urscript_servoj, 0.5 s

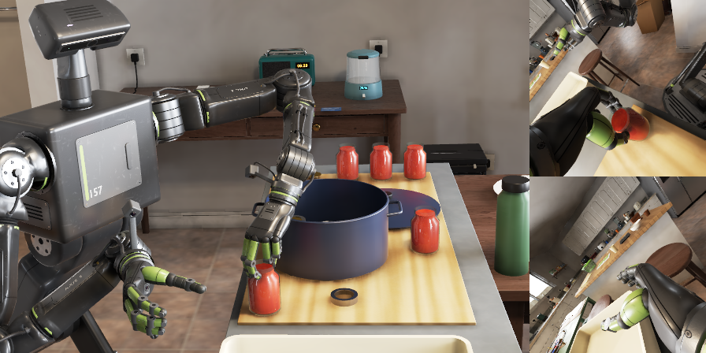R joints 13 26 -40 133 -53 -92 144, 472 -222 1027, 99 8 -10, 8 -100 1, 86, tips 15 -3 124, 21 97 125, 4 97 125, -13 97 121, -27 95 107. L joints 100 59 -116 119 114 -43 -47, 363 146 908, 0 -1 -100, 1 100 -1, 45, tips 15 -18 124, 23 -78 125, 6 -78 125, -10 -40 63, -21 -39 57. Torso joints 412. Base. Camera 1293 -1066 1634, -57 75 -33, 81 59 -5
servoj([0.2282, 0.4466, -0.6912, 2.3211, -0.9279, -1.6119, 2.5199]) # right
rq_move(27) # right
set_thumb([0.015, -0.003, 0.124]) # right
set_index([0.021, 0.097, 0.125]) # right
set_middle([0.004, 0.097, 0.125]) # right
set_ring([-0.013, 0.097, 0.121]) # right
set_little([-0.027, 0.095, 0.107]) # right
servoj([1.7414, 1.0287, -2.0177, 2.0732, 1.9869, -0.7427, -0.8165]) # left
rq_move(136) # left
set_thumb([0.015, -0.018, 0.124]) # left
set_index([0.023, -0.078, 0.125]) # left
set_middle([0.006, -0.078, 0.125]) # left
set_ring([-0.010, -0.040, 0.063]) # left
set_little([-0.021, -0.039, 0.057]) # left
set_torso([0.412])
set_base([0.000, 0.000, 0.0000])

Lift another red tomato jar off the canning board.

set_thumb([0.015, -0.004, 0.124]) # right
set_index([0.021, 0.098, 0.125]) # right
set_little([-0.028, 0.098, 0.105]) # right
servoj([1.7407, 1.0282, -2.0175, 2.0737, 1.9871, -0.7411, -0.8164]) # left
rq_move(178) # left
set_thumb([0.016, -0.035, 0.121]) # left
set_index([0.023, -0.069, 0.125]) # left
set_middle([0.006, -0.068, 0.123]) # left
set_ring([-0.010, -0.041, 0.058]) # left
set_little([-0.021, -0.040, 0.053]) # left
set_base([0.000, 0.000, -0.0001])
